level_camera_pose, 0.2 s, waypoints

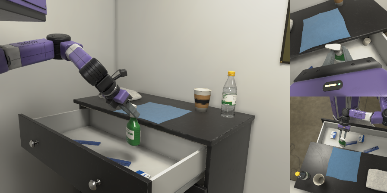R -44 274 940, 51 71 49, 70 0 -72, 30. Camera 492, 0 21 98, 100 -2 0
R489569485551571549570500428030

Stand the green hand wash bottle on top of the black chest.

R499549477550570551572500430023
